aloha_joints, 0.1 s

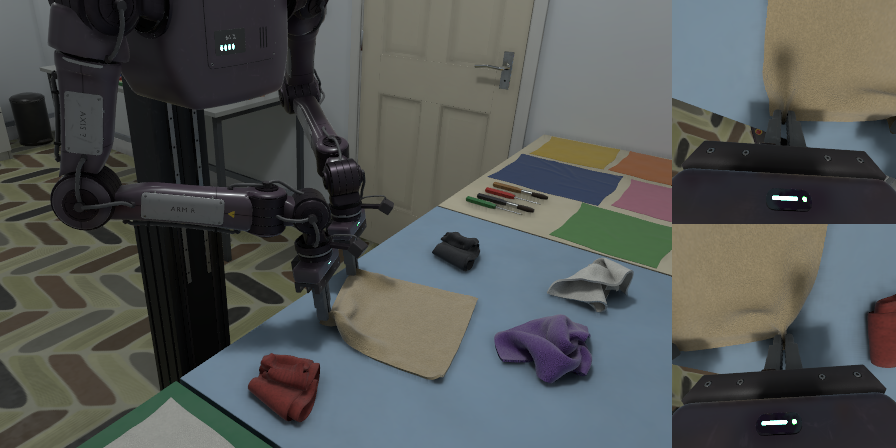R joints -7 13 -45 100 -1 -79 30, 327 -14 814, 14 4 -99, 30 -95 0, 4. L joints -28 26 -28 115 -2 -74 57, 273 153 812, 13 4 -99, 30 -95 0, 8. Torso joints 860. Base. Camera 853 -688 1425, -53 72 -45, 80 60 2
[-0.480, 0.446, -0.487, 2.008, -0.038, -1.291, 0.988, 0.07, -0.119, 0.234, -0.787, 1.751, -0.022, -1.374, 0.528, 0.04, 0.860, 0.000, 0.000, 0.000]

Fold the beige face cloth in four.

[-0.491, 0.438, -0.463, 2.005, -0.051, -1.284, 0.978, 0.18, -0.119, 0.234, -0.787, 1.750, -0.023, -1.374, 0.527, 0.00, 0.860, 0.000, 0.000, 0.000]
